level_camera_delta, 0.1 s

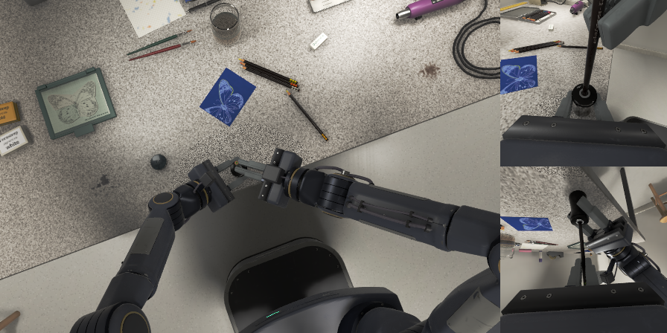R -13 851 78, -82 50 29, -34 -1 -94, 7. L -22 969 83, 69 56 47, 56 0 -83, 37. Camera 1003, 0 100 9, 100 0 0

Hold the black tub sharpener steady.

R500505500500500500493 L500501500500500500463
